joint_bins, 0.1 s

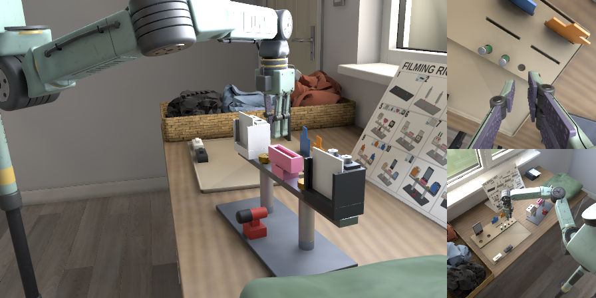R joints 42 106 -94 91 -74 86 20, 773 36 116, 0 0 -100, 47 -88 0, 19. Torso joints 602. Base. Camera 464 -927 376, 17 94 -29, 98 -19 -5

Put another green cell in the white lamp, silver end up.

123 126 125 127 126 125 132 40 128 128 128 128
